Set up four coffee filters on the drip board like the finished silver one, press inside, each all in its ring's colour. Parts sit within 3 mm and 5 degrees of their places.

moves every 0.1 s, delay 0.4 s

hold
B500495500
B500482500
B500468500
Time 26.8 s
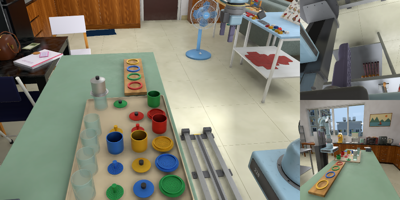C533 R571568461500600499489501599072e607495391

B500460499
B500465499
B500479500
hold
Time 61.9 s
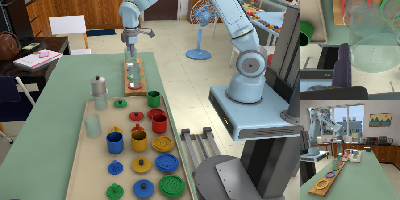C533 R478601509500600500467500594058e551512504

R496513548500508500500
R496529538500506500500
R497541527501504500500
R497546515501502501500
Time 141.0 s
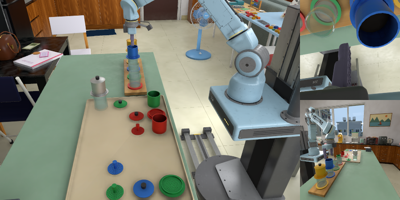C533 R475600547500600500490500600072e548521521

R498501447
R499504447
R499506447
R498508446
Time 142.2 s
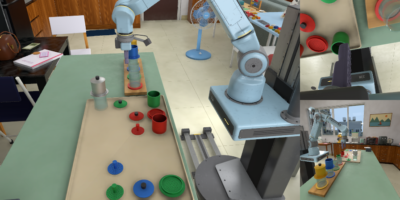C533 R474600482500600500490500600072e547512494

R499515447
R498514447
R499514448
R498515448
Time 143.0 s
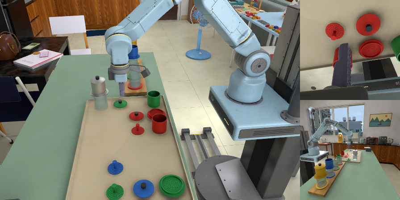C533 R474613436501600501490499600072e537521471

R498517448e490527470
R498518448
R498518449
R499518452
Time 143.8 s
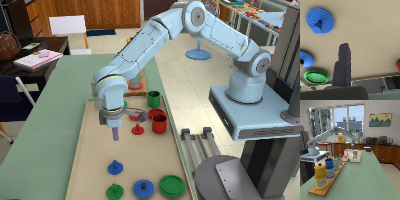C533 R473627391501600501490499599072e528542443

R499505497
hold
R500500500
hold
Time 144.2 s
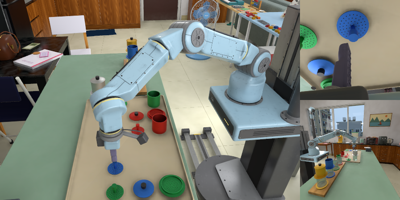C533 R473635378501600501490499599072e527554432

R500504500500500500460
R500512499500500500460
R500515499500500500460
R500511500500500500464
R500505501
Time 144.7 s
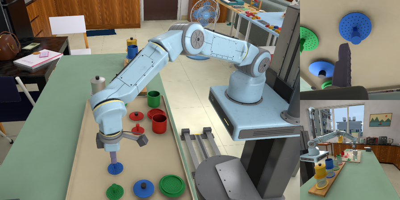C533 R472635378500600501490499599072e527555431

hold
hold
hold
R500500500500500500472
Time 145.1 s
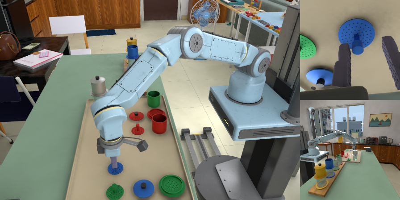C533 R473641378500600501490499599031e526558430

hold
hold
hold
hold
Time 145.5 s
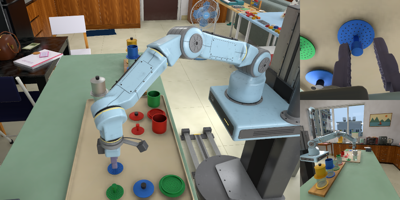C533 R473641378500600501490499599027e526558430

hold
R500496501
R500489505
R500482516
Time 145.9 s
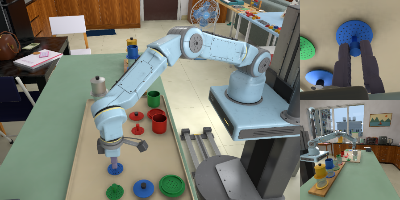C533 R473641378500600501490499599013e526558430

R501480530
R501481542
R501482547
R501483550
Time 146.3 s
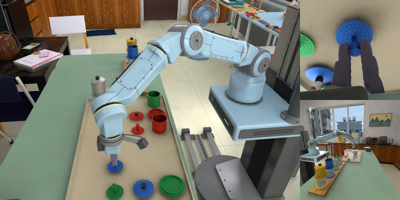C533 R473637381500600501490499599013e527554433

R501485550e503473536
R501485552
R501485551
R502486550
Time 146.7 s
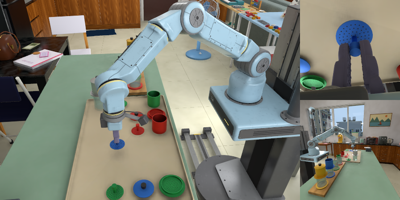C533 R473629400500600500490500600013e528539447

R501487550
R501487551
R501487551
R501487552
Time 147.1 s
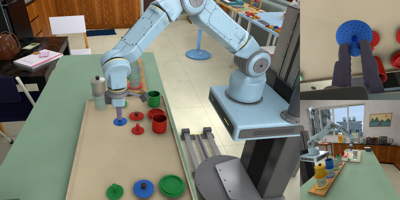C533 R473623420500600500490500599013e530531459

R501487552
R501487551
R501487551
R502488552
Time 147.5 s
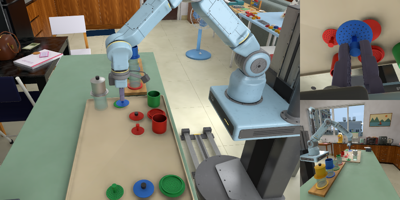C533 R473617443500600500490500599013e534523472

R501488551e511493528
R501488551
R501488552
R501488551
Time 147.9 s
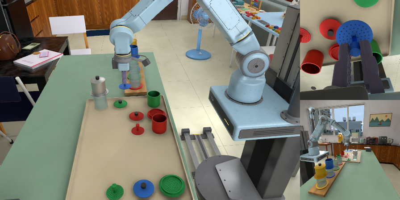C533 R473612465500600500490500600013e539518484

R501489552
R501490552
R502490552
R502490553
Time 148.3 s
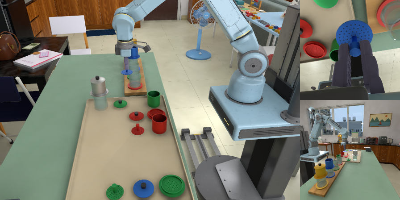C533 R474606491500600500490500599013e545515497

R502490552
R501491552
R501492552
R501494553
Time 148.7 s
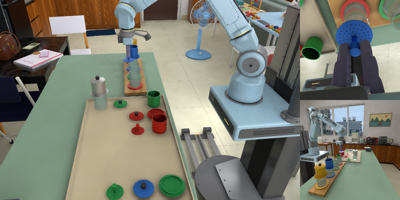C533 R474601514500600500490500599013e548515507

R501496552
R501499550
R501502547e498515525
R501507535e498514521
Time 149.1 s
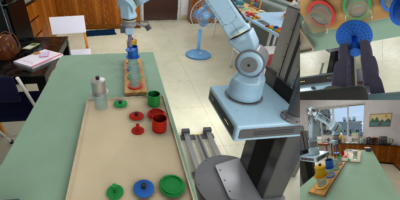C533 R474598534500600500490500599013e548517514

R501512520
R500511508
hold
R500501501
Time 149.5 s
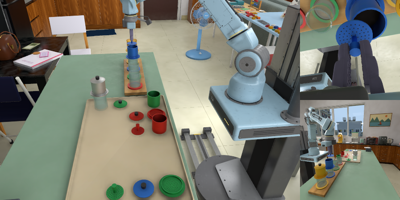C533 R474598555500600500490500599013e547523524

hold
hold
R500503500
R500507500
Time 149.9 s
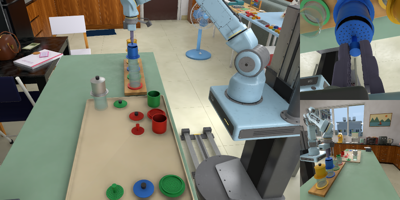C533 R474601558500600500490500599013e546526528

R500509500
R500510500
R500516500
R500523500
R500521500
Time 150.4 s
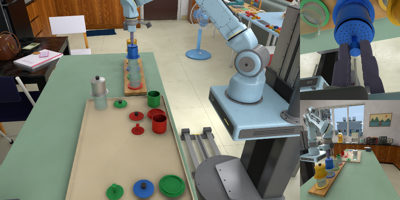C533 R474603558500600500490500599013e546526528

R500515499
R500507499
hold
hold
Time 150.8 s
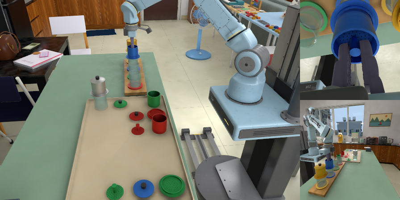C533 R474611558500600500490500599013e545528529

R500501500500500500510
R500501500500500500507
hold
hold
R500494499
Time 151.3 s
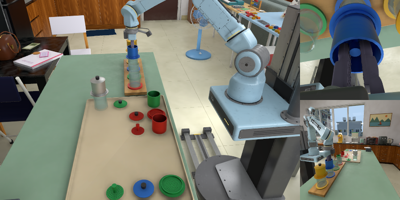C533 R474614558500600500490500599013e544530530

R500485499
R500475494
R501470486
R502471473
